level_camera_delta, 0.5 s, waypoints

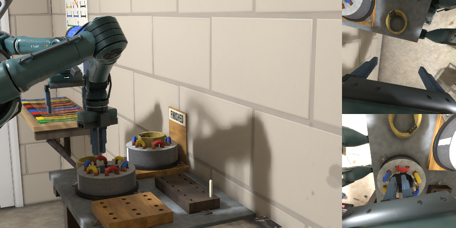R -221 403 1469, -1 100 1, 78 0 63, 14. L -357 320 1705, 1 100 1, -92 2 -40, 110. Base. Camera 1367, 0 20 98, 100 2 0

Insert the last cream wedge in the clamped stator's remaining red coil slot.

R642496414500433499506 L500500500 B500500500
